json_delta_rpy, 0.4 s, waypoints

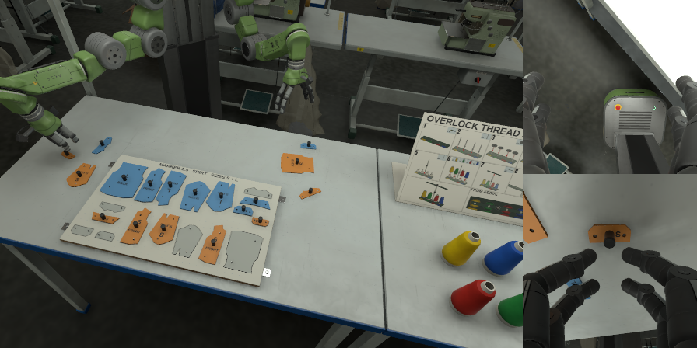R 229 -613 53, -12 24 -96, -89 -46 0, 24, tips 18 -20 146, 18 20 147, -18 20 147, -18 -20 147. L 467 194 85, 18 0 -98, 0 -100 0, 126, tips 18 74 147, 18 -74 147, -18 -74 147, -18 74 147. Base. Camera 1242 -521 826, -53 40 -75, 54 84 6

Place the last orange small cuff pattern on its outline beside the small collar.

{"right": {"position": {"x": 0.0, "y": -1.5, "z": -23.5}, "grip": 0.17, "thumb": {"thumb_x": 0.0, "thumb_y": 2.0, "thumb_z": 1.0}, "index": {"index_x": 0.0, "index_y": -3.0, "index_z": 0.0}, "middle": {"middle_x": 0.0, "middle_y": -3.0, "middle_z": 0.0}, "ring": {"ring_x": 0.0, "ring_y": 3.0, "ring_z": 0.0}}, "left": {"position": {"x": -0.1, "y": 0.0, "z": 0.0}}}
